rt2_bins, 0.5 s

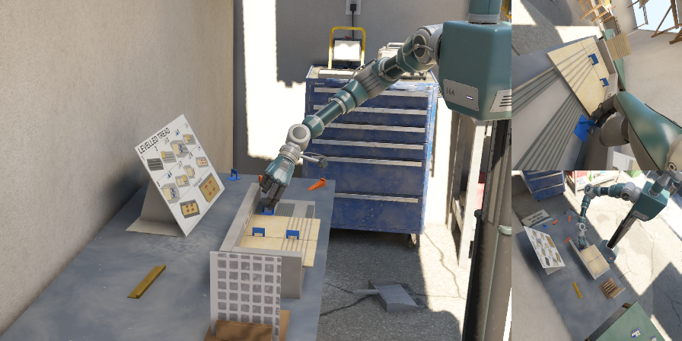R 465 -341 102, 46 -10 -88, 43 90 11, 0, tips 16 40 124, 24 53 125, 6 53 125, -10 42 56, -22 41 51. Base. Camera 1114 1320 809, -32 -89 -32, -94 34 1

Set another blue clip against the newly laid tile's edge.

0 129 128 125 137 146 129 255 128 128 128 128 128 128 128 128 128 128 128 128 128 128 128 128 128 128
